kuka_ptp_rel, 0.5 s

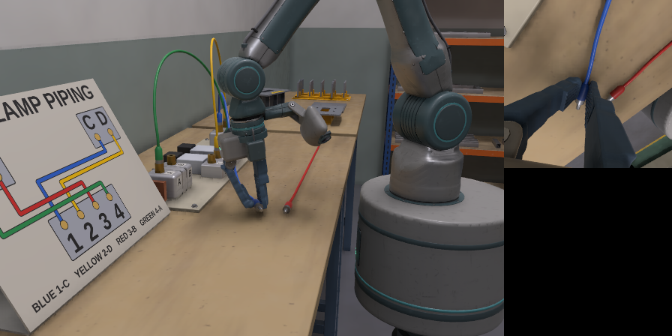R joints -40 19 122 1 47 -86, 337 259 25, -12 -9 -99, -81 -57 15, 13. Torso joints 125. Base. Camera 21 1154 374, 33 -90 -28, -94 -35 0

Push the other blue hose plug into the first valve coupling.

PTP_REL {A1 -5.46, A2 -11.92, A3 -3.68, A4 -10.00, A5 15.81, A6 9.78}
GRIP(0.0)
